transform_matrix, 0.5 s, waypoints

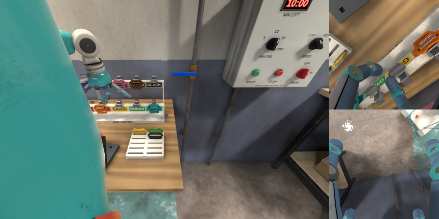R 537 -218 520, 0 0 -100, 0 100 0, 126, tips 0 -73 123, 72 0 123, 0 72 123, -72 0 123. L 186 582 195, 6 11 -99, -82 57 2, 126, tips 0 101 103, 12 0 123, 0 -98 106, -12 0 123. Base. Head 55 35. Camera 126 72 455, 47 67 -57, 82 -57 0
right matrix: -1.000 0.000 0.000 0.537 0.000 1.000 -0.002 -0.218 0.000 -0.002 -1.000 0.520; gripper: 0.126; thumb: 0.000 -0.073 0.123; index: 0.072 0.000 0.123; middle: 0.000 0.072 0.123; ring: -0.072 0.000 0.123
left matrix: -0.566 -0.822 0.056 0.186 -0.815 0.568 0.114 0.582 -0.126 0.019 -0.992 0.195; gripper: 0.126; thumb: 0.000 0.101 0.103; index: 0.012 0.000 0.123; middle: 0.000 -0.098 0.106; ring: -0.012 0.000 0.123
base: 0.000 0.000 0.000
head: 0.958 0.609

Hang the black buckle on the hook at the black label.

left matrix: -0.557 -0.824 0.104 0.307 -0.807 0.567 0.165 0.433 -0.195 0.008 -0.981 0.121; index: 0.013 0.000 0.123; middle: 0.000 -0.100 0.105
